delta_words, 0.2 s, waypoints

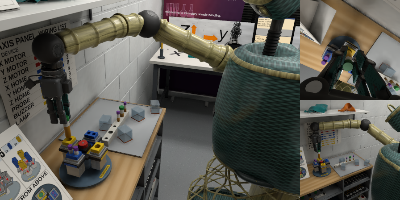R -286 430 661, 0 100 0, 4 0 100, 23. Camera 653, 2 48 88, 100 -3 0

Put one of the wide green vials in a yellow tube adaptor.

R down 6 tipaway 0 close 5
